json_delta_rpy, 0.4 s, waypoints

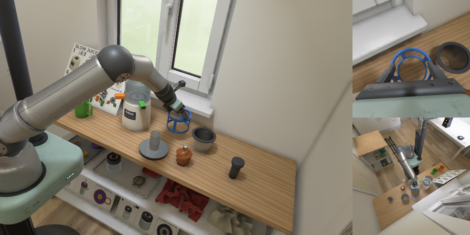R 321 638 135, 26 58 -77, 91 -41 0, 87. Camera 656 -303 749, -29 79 -54, 89 43 14

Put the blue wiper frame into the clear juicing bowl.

{"arm": {"position": {"x": -24.0, "y": -3.2, "z": 94.8}, "rotation": {"roll": 0.1, "pitch": 0.0, "yaw": -1.5}, "grip": 1.00}}
